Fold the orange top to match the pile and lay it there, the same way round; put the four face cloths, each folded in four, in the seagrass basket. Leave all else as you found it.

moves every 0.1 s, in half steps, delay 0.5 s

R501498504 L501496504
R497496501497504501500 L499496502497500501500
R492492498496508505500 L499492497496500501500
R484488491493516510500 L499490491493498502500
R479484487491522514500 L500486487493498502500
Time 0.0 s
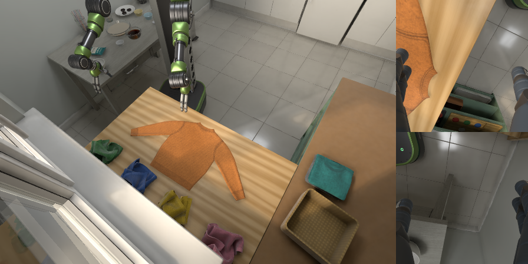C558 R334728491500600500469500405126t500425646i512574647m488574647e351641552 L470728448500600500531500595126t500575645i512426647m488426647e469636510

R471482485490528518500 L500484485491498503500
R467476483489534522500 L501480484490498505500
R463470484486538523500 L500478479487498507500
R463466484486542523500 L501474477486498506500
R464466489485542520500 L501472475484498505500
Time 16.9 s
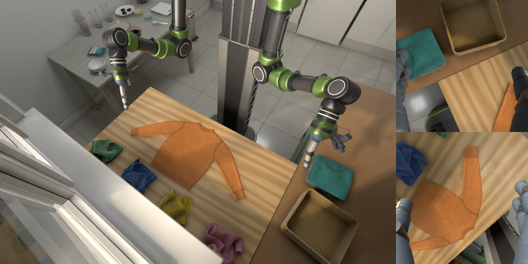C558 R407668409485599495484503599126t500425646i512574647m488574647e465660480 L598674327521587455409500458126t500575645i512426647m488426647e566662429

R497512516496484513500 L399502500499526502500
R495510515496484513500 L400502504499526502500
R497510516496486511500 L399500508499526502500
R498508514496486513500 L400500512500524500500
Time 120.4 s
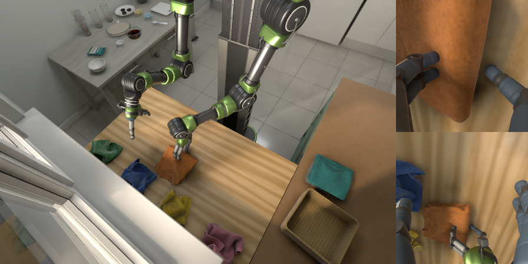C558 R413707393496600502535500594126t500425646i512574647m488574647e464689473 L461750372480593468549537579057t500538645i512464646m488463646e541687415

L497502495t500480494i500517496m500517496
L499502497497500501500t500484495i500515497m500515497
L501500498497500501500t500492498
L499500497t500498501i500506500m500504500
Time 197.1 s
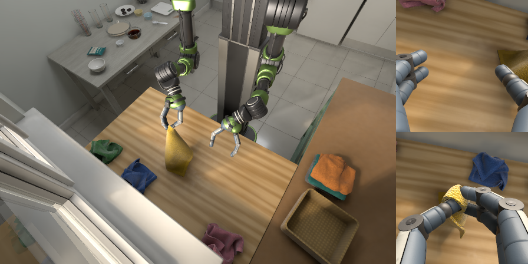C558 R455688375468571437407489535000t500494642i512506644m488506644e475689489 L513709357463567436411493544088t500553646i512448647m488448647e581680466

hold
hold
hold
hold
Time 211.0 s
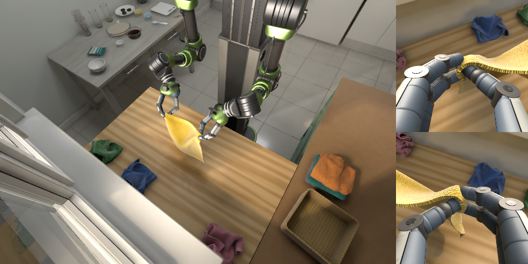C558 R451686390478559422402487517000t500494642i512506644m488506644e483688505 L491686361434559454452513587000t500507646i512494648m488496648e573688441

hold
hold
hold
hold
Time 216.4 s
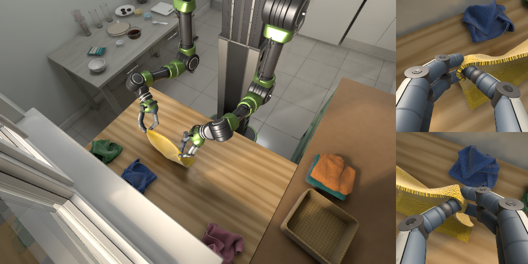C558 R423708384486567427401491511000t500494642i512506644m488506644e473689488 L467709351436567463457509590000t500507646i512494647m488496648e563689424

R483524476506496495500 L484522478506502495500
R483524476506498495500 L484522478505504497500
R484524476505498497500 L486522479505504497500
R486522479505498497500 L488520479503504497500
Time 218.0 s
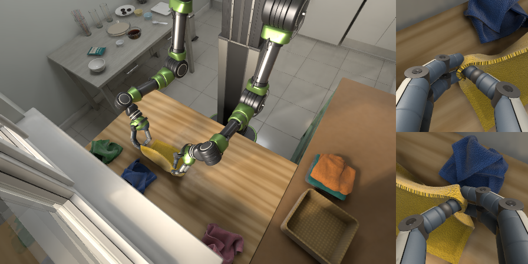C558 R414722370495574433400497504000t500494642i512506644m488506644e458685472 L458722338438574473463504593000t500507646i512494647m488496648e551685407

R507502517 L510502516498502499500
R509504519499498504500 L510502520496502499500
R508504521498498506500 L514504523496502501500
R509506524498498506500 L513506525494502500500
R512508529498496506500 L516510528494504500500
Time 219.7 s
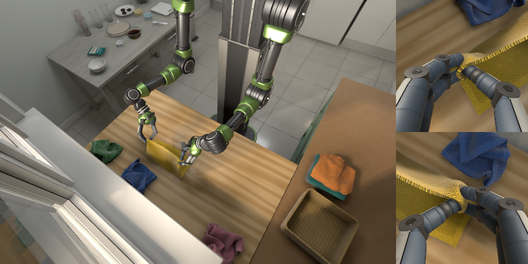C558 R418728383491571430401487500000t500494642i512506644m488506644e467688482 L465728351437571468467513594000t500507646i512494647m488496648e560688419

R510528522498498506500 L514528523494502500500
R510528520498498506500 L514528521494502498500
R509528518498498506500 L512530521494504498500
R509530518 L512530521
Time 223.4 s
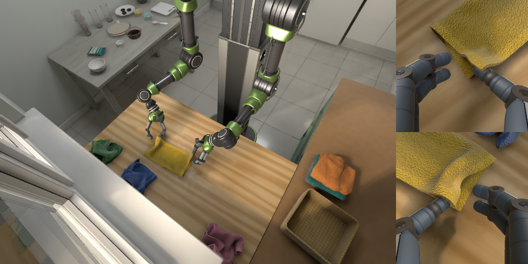C558 R422748400487567427403476495028t500477645i512522646m488522646e478689493 L479747364436567463472524593028t500524645i512478646m488478646e572689435

R495462517512516487500 L535450494516480497500t500505500i500495500m500495500
R493458517515518486500t500498500i500502500m500502500 L538446493518476495500
R491460514516520484500 L534446492519474493500t500506500i500494500m500494500
R493464510517522485500i500501500 L527448494519474493500t500504500i500496500m500496500
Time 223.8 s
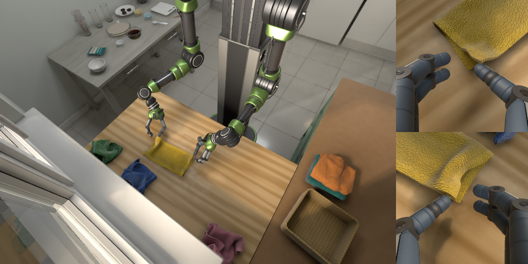C558 R422746403487568428403477496028t500477645i512522646m488522646e480689494 L482746365437568463471523593031t500525645i512477646m488477646e573689437

R494470506517522486500t500499500m500501500 L518452495516472495500t500506500i500494500m500494500
R496472501517522486500i500501500m500501500 L512454495514472496500t500504500
R497476497516522488500 L508456494514470496500t500506500i500494500m500494500
R496476492516522488500t500499500i500501500m500501500 L506458494512470495500t500504500i500496500m500496500
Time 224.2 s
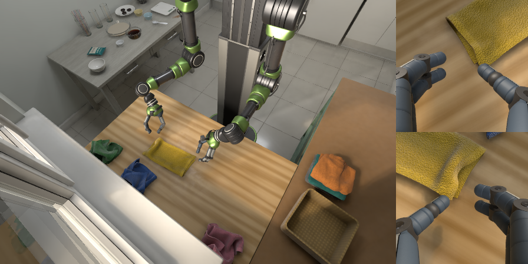C558 R421741406486573434401484503032t500475645i512524646m488524647e480689494 L488738364442573463462516591041t500530645i512471646m488471646e574688440

R495478488516522488500 L505460491512470495500t500506500i500494500m500494500
R492480485516524490500t500499500i500501500m500501500 L504460489512470495500t500504500i500496500m500496500
R493480481516524490500 L500462485511470497500t500506500i500494500m500494500
R491482476516524490500t500499500i500501500m500501500 L500464485511470497500t500503500i500496500m500496500
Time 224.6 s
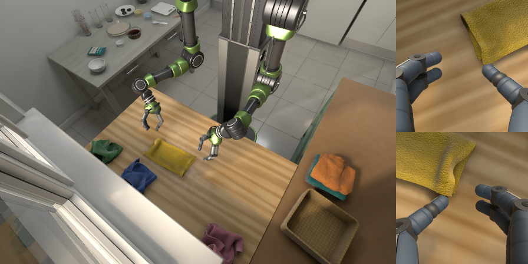C558 R419736407485581443401491514034t500474645i512525647m488525647e479689494 L491731362451578462448509585053t500536645i512466646m488466646e575688441

R492482472516522488500 L499466483512470495500t500506500i500494500m500494500
R489486469516522488500t500499500i500501500m500501500 L498468480512470495500t500503500i500496500m500496500
R488486465518522489500 L496470478512470495500t500506500i500494500m500494500
R487488460516524488500t500499500i500501500m500501500 L495472477510470495500t500503500i500496500m500496500
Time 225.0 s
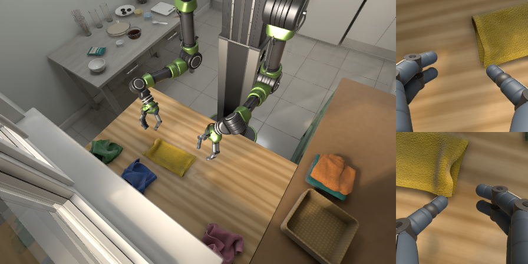C558 R418732405484587453404496526036t500473645i512526647m488526647e476689491 L492724361460582460434505575064t500541645i512460646m488460646e575688440

R489492461516522490500 L495476477510472495500t500505500i500495500m500495500
R489494463513520492500 L494480479509476497500
R491496468511514493500 L495486484508480496500t500504500i500496500m500496500
R493496475508512494500 L495490488505484497500
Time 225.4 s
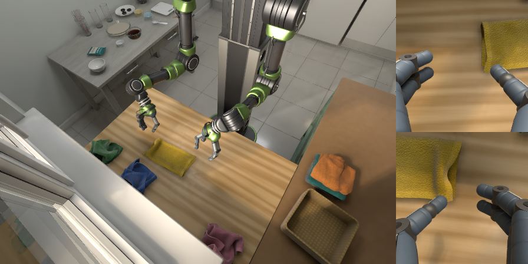C558 R417730401484592464408499539038t500472645i512527647m488527647e472689487 L492718358469586460422502563075t500547645i512455647m488455647e573688437

R497496484 L498494493503490499500
hold
hold
hold
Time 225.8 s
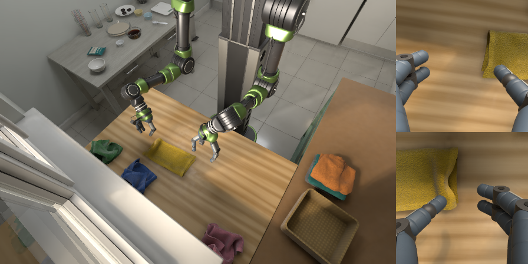C558 R414728395485596475413500550039t500471645i512527647m488527647e466688480 L491714354478589461413500549084t500551645i512450647m488450647e570689432

R502502501501500498500t500501500i500499500m500499500 L507498498502496501500
R503508499t500504499i500497499m500497499 L513498493504492499500
R504514495504498495500t500501500i500499500m500499500 L521496488507486498500
R504518493506498495500t500504499i500497499m500496499 L524496483509482499500
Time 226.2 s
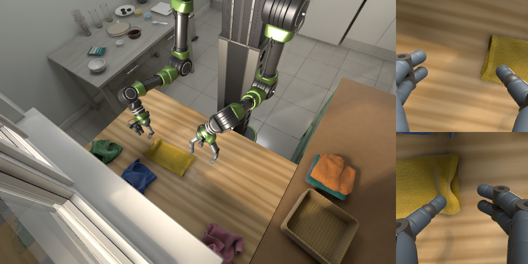C558 R413728391487597479416500555039t500471645i512528647m488528647e463687476 L491713352482591462410500543089t500554645i512447647m488447647e568689430

R505522491507498492500t500500501i500500501m500500501 L530496478511478499500
R507526492507498492500 L535494475513474500500
R507528492507498490500m500501500 L538494474515472498500
R507528492507496490500t500499500 L539494475515470498500
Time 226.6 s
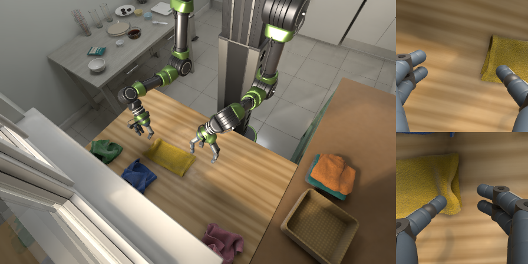C558 R413728391488597480416501555038t500472645i512527647m488527647e463687476 L491713352482591462409500541089t500554645i512447647m488447647e568689430

R507530492507498490500 L539494475515470498500
R504530493507498492500 L539494475515470498500
R504530495507498492500 L538494472515472498500
R503530497507496492500 L538494472513472498500
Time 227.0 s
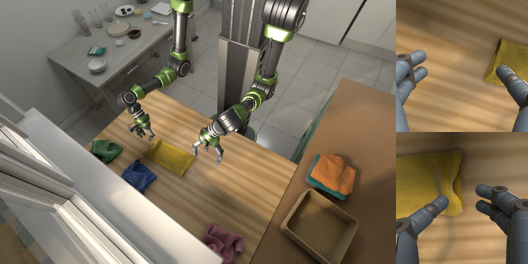C558 R414732390492598483416502554035t500474646i512526647m488526647e461686474 L496713348487593466405498530089t500554645i512447647m488447647e567689429

R503532497507498492500 L540496473513472498500
R503532497507498492500 L539496475513472498500
R503534499506500494500 L540494473515472498500
R501532498504500493500 L538494474515472498500
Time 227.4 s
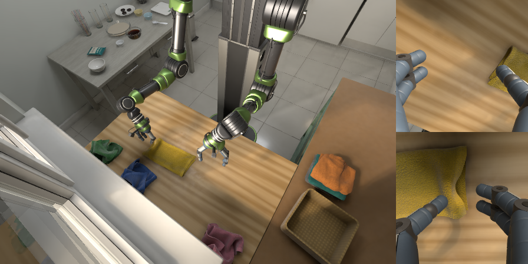C558 R415737388497599487415505553036t500473646i512526647m488526646e458685470 L502712344493596473401497513089t500554645i512447647m488447647e565689426

R503532499504500495500 L537494476513474498500
R500528500504500495500 L532494479511476499500
R502524501 L526496483509480499500
R502518501503498497500 L521498488507484498500
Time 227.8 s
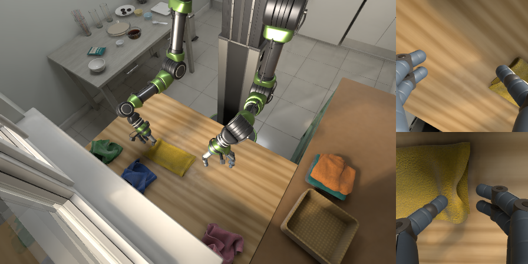C558 R416743388503600491415507552036t500473646i512526647m488526646e455684467 L509712339498598480400497497089t500554645i512447647m488447647e564689423

R502512501 L513498492504490499500
hold
R499500502
L501498503
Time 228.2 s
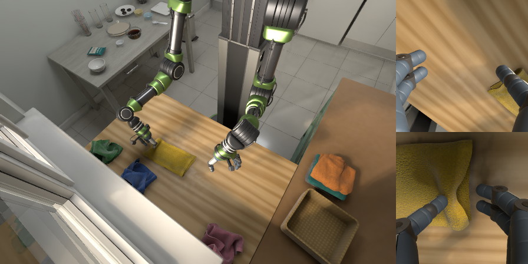C558 R416749387506600494415508552036t500473646i512526647m488526646e453683465 L515711335501599488402499482089t500554645i512447647m488447647e563689418

hold
hold
R501500503
R502502501
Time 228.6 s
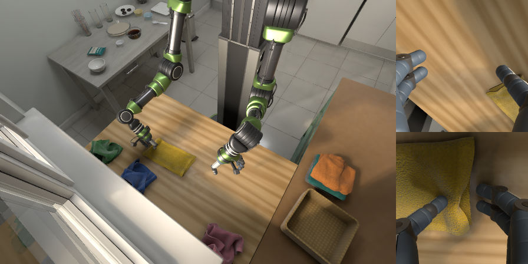C558 R416751387508600496415509551036t500473646i512526647m488526646e452682463 L517711333502600492403500474089t500554645i512447647m488447647e562688416

R502504501
R502506501
R502506501
R502506501
R502506501
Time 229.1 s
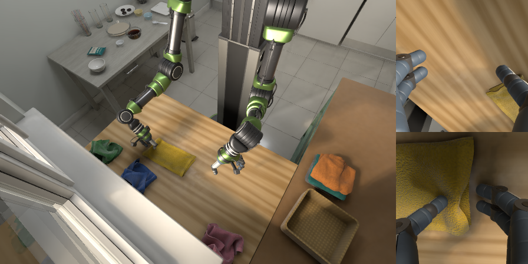C558 R416751387508600496415509551036t500473646i512526647m488526646e452682463 L518711333502600492403500474089t500554645i512447647m488447647e562688417

hold
R501504503i500500499
hold
R502504501t500502499i500498499m500499500
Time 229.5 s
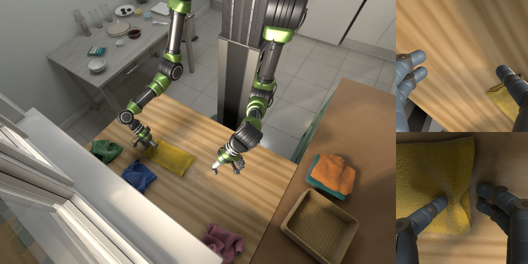C558 R416752387508600496415509551036t500473646i512526647m488526646e452682463 L517711333502600492403500474089t500554645i512447647m488447647e562688417

R504504501t500507498i500494499m500495499
R506504500t500513496i500490498m500491498
R508502500t500518494i500485496m500486496
R509502499t500517494i500487496m500487496
R507500498t500515494i500487496m500487496
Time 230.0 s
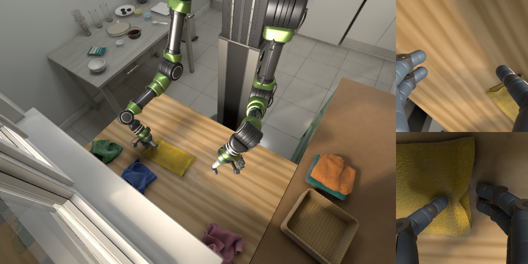C558 R416753387507600495415509551036t500473645i512526646m488526646e452682463 L518711333502600492403500474089t500554645i512447647m488447647e562688417

R507502498t500511497i500490498m500490498
R507502498
R507502498t500509497i500491498m500492498
R507502498t500510496i500490497m500491497
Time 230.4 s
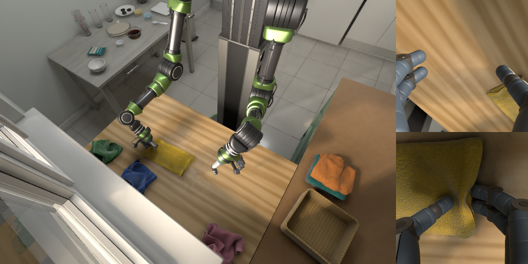C558 R416753386508600495415509551017t500484642i512517644m488518644e452682463 L518711333502600492403500474089t500554645i512447647m488447647e562688416

R507504498i500489496m500490497
R507504498t500511495
R509504499i500489496
R509502499
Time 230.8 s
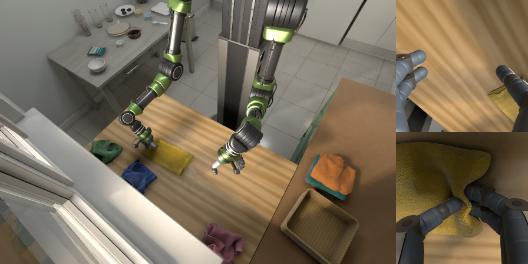C558 R417753386508600495415509551001t500492640i512510643m488510643e452682463 L518711333502600492403500474089t500554645i512447647m488447647e562688417

R509504499
R509504499i500489496m500490496
Rt500512495
hold
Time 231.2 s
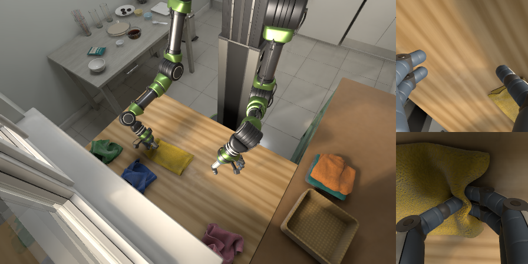C558 R418753385508600495415509551000t500493641i512510644m488510643e452682462 L517711333502600492403500474089t500554645i512447647m488447647e562688417

R504502501
Ri500488495
Rm500489496
hold
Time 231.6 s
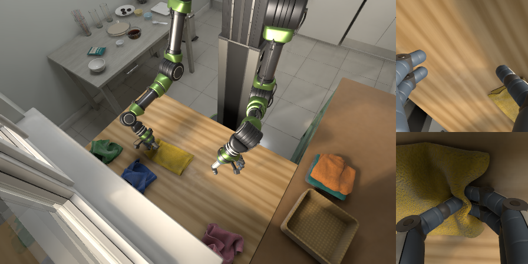C558 R419753385507600495415509551000t500492641i512509644m488510644e453682462 L517711333502600492403500474089t500554645i512447647m488447647e562688416

hold
R507484498501502503500
R514470496504502508500t500512494
R521458492505502510500
R524456491505500510500i500488495
R527456488505500510500
R525456487505500510500
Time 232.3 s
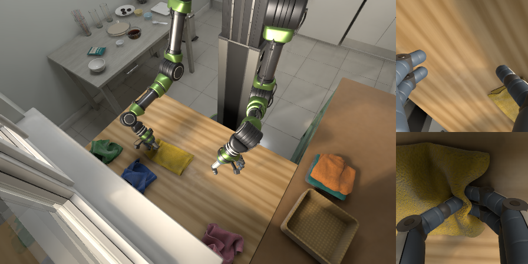C558 R419753384508600495415509551000t500493641i512510644m488510644e453682462 L518711333502600492403500474089t500554645i512447647m488447647e562688416

R528458486507500511500t500513494
R528462486507500511500
R533464483506500508500
R533468483506500508500i500487495m500488495
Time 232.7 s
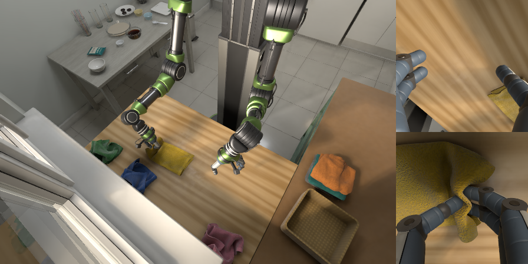C558 R423747383502600498415503552000t500493641i512509644m488509644e456683463 L518711333502600492403500474089t500554645i512447647m488447647e562688416

R535470482506500508500
R535472482505500510500
R538474480505500510500
R538478480505500510500
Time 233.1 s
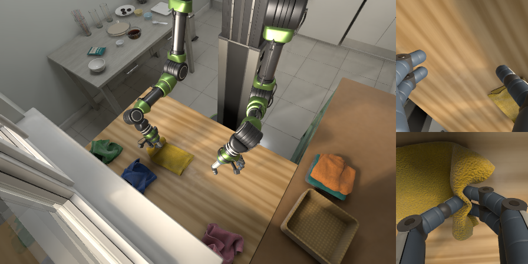C558 R427741380496600502415496552000t500493641i512509644m488510644e458683463 L518711333502600492403500474089t500554645i512447647m488447647e562688417

R538480480505500510500t500513494
R538484478505500510500
R540488479505500510500
R540492481506500508500m500488495
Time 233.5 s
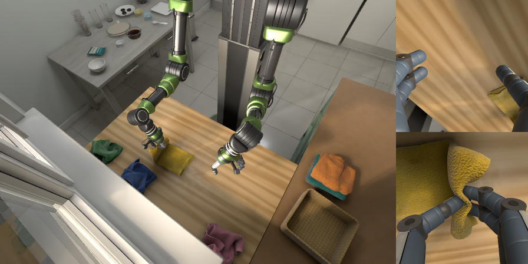C558 R432736377491599506415490552000t500493642i512509645m488509644e460683461 L518711333502600492403500474089t500554645i512447647m488447647e562688416

R529494488505500506500
Rt500513493i500486494
hold
hold
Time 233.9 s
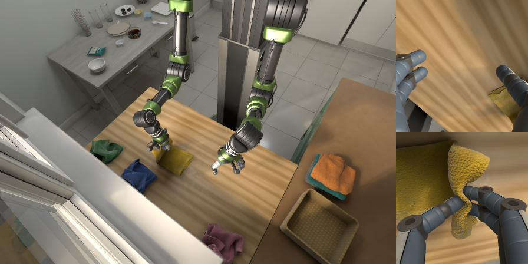C558 R438733373485599509416483552000t500493642i512509645m488509645e463682459 L518711333502600492403500474089t500554645i512447647m488447647e562688417

hold
hold
R511496493501498504500
R523494486503498509500
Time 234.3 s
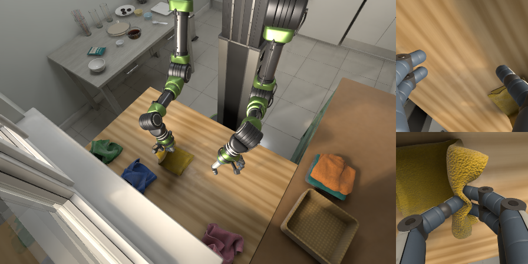C558 R443732371482598511417479551000t500493642i512509645m488509645e464682456 L518711333502600492403500474089t500554645i512447647m488447647e562688417

R534496479505498512500
R538502480507500511500
R540508481505500510500
R540510481505500510500
R538514480505500510500
R537516482505500510500
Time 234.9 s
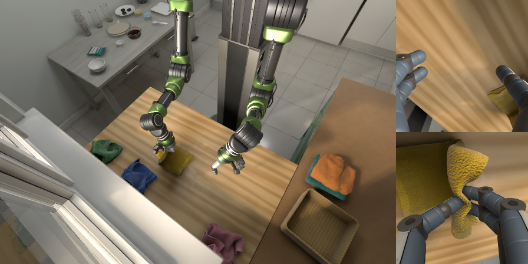C558 R444732370480597512417477550000t500493642i512509645m488509645e465681455 L518711333502600492403500474089t500554645i512447647m488447647e562688417

R535520482505500510500
R535522484505500510500
R533526483505500510500
R532528485505500510500
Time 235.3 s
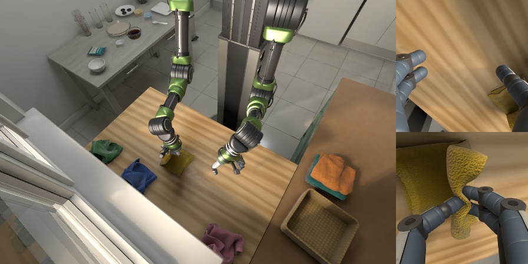C558 R450732366474595515418470549000t500493642i512509645m488509645e468680451 L518711333502600492403500474089t500554645i512447647m488447647e562688417

R529530486505500510500
R527534488505500510500
R524536489505500510500
R523538488505500510500
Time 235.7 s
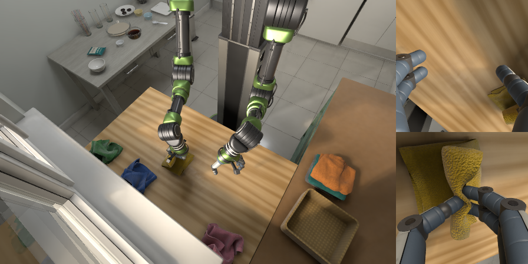C558 R456736363468593519420463548000t500493641i512509645m488509645e470678447 L518711333502600492403500474089t500554645i512447647m488447647e562688417

R520540490506500508500
R519538491504500508500
R512528495503500505500t500513494
hold
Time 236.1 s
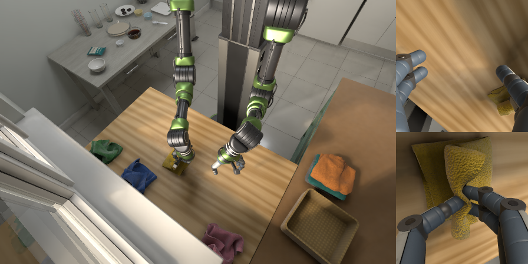C558 R461741360463590522423457547000t500494641i512509645m488509645e473676443 L518711333502600492403500474089t500554645i512447647m488447647e562688417

hold
Rm500487495
hold
hold
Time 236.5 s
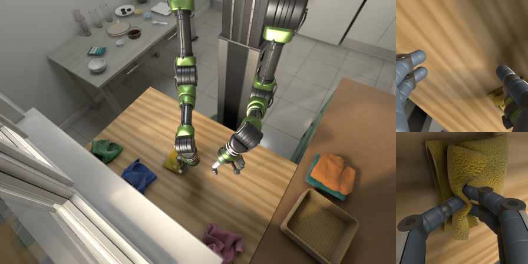C558 R464748358458587526425451545000t500494641i512509645m488509645e475672437 L518711333502600492403500474089t500554645i512447647m488447647e562688417

R501498503499500497500m500487494
R502498501496498492500t500510496i500489495m500491496
R504496499493498489500t500500501i500498498m500499499
R504496499492500487500t500490503i500506501m500506501
R506494500490500484500t500486504i500510501m500510502
R504494499490500484500i500507501m500508501
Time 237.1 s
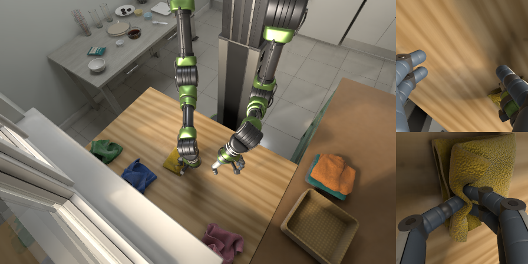C558 R465749358457587526426450545000t500494642i512509645m488509645e476671435 L518711333502600492403500474089t500554645i512447647m488447647e562688417

R506496500490500484500t500489502i500511501m500511501
R505496497490500484500t500496500m500504500
R507496498490500484500t500496500i500509500m500504500
R509498497490500484500i500503500
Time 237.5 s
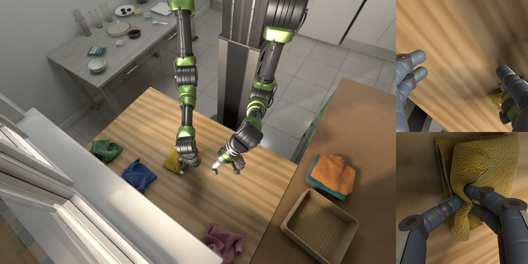C558 R466749357461589523423455546002t500492643i512511646m488511645e475672437 L518711333502600492403500474089t500554645i512447647m488447647e562688417

R512498495492500485500i500499500
R514500494493500487500
R517500493493500489500
R518500491493500489500
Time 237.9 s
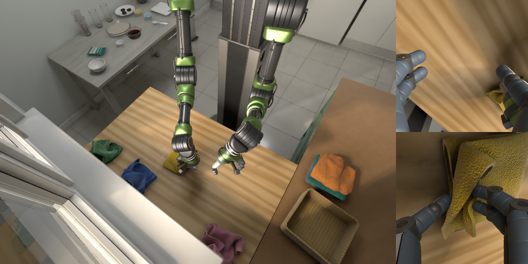C558 R467749357469593518420464548027t500478646i512522647m488521647e474674440 L518711333502600492403500474089t500554645i512447647m488447647e562688417

R519496491
R518492491t500499500m500501500
R517482493499502497500
R512474495t500498500i500501500m500502500
